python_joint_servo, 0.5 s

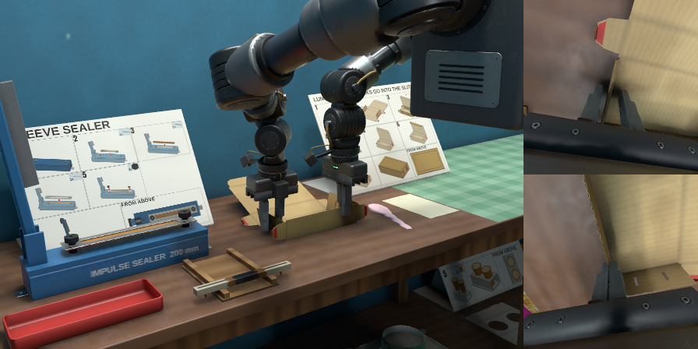R joints 81 4 -118 81 -60 -4 85, 497 -63 41, 0 0 -100, 99 -12 0, 0. L joints 69 6 -96 59 -68 -17 133, 579 91 23, 9 -1 -100, -13 -99 0, 27. Torso joints 814. Base. Camera -427 885 498, 76 -59 -27, -62 -79 -4
right.servo_j([1.411, 0.063, -2.066, 1.411, -1.048, -0.077, 1.492])
right.gripper.move(0.000)
left.servo_j([1.212, 0.113, -1.679, 1.033, -1.194, -0.293, 2.322])
left.gripper.move(0.027)
torso.move(0.814)
base.move(0.000, 0.000, 0.000)

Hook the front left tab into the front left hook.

right.servo_j([1.411, 0.064, -2.065, 1.409, -1.048, -0.074, 1.491])
left.servo_j([1.394, 0.139, -1.867, 1.191, -1.213, -0.046, 1.761])
left.gripper.move(0.050)
torso.move(0.813)
